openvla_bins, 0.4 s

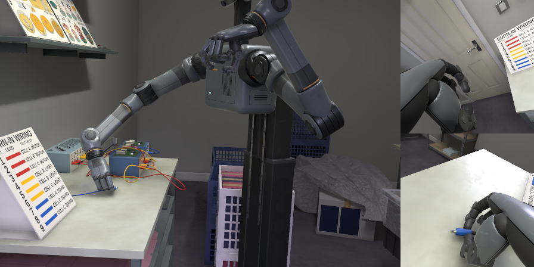R -340 218 1595, 25 92 28, 22 23 -95, 0, tips 16 35 106, 25 55 108, 6 45 64, -14 42 57. L 45 -157 1068, -23 97 8, 91 18 38, 10, tips 18 -28 107, 26 -65 109, 6 -44 75, -13 -40 67. Base. Camera 1307, 4 -99 -16

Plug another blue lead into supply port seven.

122 92 152 130 81 121 0 128 126 129 129 131 131 128 128 128 128 128 128 128 128 128 128 128 128 27 128 128 128 128 128 128 128 128 128 128 128 128 128 128 128
